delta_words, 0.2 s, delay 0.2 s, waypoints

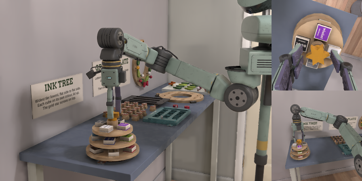R -80 292 1123, 1 100 1, -14 1 -99, 59. Camera 450, 0 19 98, 100 0 0

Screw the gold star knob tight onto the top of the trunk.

R right 0 ccw 33
